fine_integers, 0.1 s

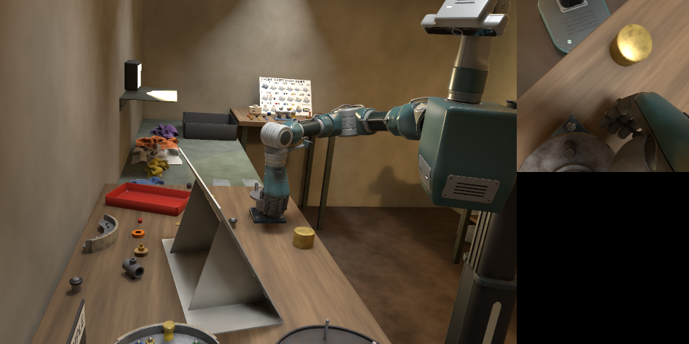R 474 -228 76, 26 -55 -80, -42 68 -60, 63, tips 15 7 124, 21 85 125, 4 85 125, -12 86 121, -27 88 109. Base. Camera 343 1030 555, 14 -95 -29, -98 -17 8
47435,-22780,7646,-7592,27777,-9543,6306,1503,736,12435,2071,8550,12527,434,8536,12521,-1208,8599,12133,-2746,8810,10943,0,0,0

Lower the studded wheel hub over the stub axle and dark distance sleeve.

47465,-23179,10384,-7548,27793,-9623,7578,1503,-464,12335,2062,8562,12527,429,8555,12524,-1214,8617,12134,-2732,8807,10944,6,-7,4
